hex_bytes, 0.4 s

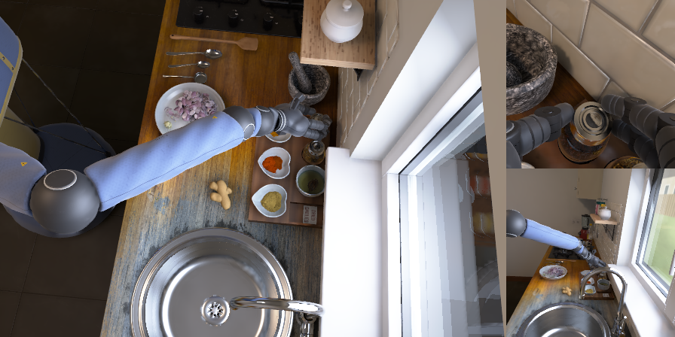R 218 1223 615, 68 64 36, 60 -21 -77, 35, tips 0 -30 177, 15 21 176, -15 34 179. Base. Camera 2214, 2 94 35, 100 -2 0

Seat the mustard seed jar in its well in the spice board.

8067FA7FB800800800B1C80078E80080088580880086B7FE800800800
